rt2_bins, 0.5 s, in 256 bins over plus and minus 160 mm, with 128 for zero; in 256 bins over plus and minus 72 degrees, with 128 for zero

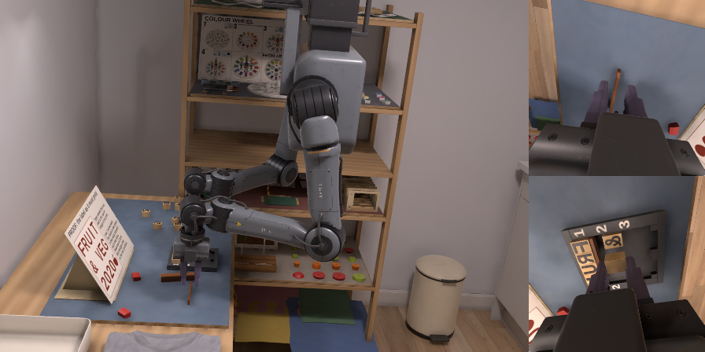R 356 -30 76, -1 0 -100, -100 -6 1, 27. L 330 230 88, 0 0 -100, 100 6 0, 26. Base. Camera 158 1669 920, -1 -94 -33, -100 -2 8

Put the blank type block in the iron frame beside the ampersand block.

0 128 128 111 128 127 128 204 128 128 128 128 128 128 184 128 128 128
